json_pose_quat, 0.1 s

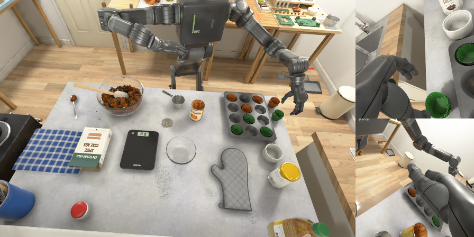R 347 -243 303, -4 26 -97, -15 95 26, 0, tips 64 96 80, 23 81 105, 5 84 111, -13 78 106, -32 68 91. L 619 350 132, 0 1 -100, -99 -13 -1, 68, tips 15 -5 124, 24 -88 126, 6 -88 126, -10 -40 66, -21 -39 59. Base. Camera 1085 -398 865, -56 15 -82, 20 98 4
{"right": {"position": [0.347, -0.243, 0.303], "rotation": [0.009, 0.077, -0.989, -0.130], "gripper": 0.000, "thumb": [0.064, 0.096, 0.080], "index": [0.023, 0.081, 0.105], "middle": [0.005, 0.084, 0.111], "ring": [-0.013, 0.078, 0.106], "little": [-0.032, 0.068, 0.091]}, "left": {"position": [0.619, 0.350, 0.132], "rotation": [0.004, -0.752, 0.659, 0.000], "gripper": 0.068, "thumb": [0.015, -0.005, 0.124], "index": [0.024, -0.088, 0.126], "middle": [0.006, -0.088, 0.126], "ring": [-0.010, -0.040, 0.066], "little": [-0.021, -0.039, 0.059]}, "base": [0.000, 0.000, 0.000]}

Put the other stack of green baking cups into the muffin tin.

{"right": {"position": [0.347, -0.242, 0.303], "thumb": [0.064, 0.095, 0.079], "index": [0.024, 0.081, 0.106], "ring": [-0.013, 0.079, 0.106]}, "left": {"position": [0.609, 0.364, 0.133], "rotation": [-0.002, -0.738, 0.675, 0.000], "gripper": 0.069, "middle": [0.006, -0.089, 0.126]}}
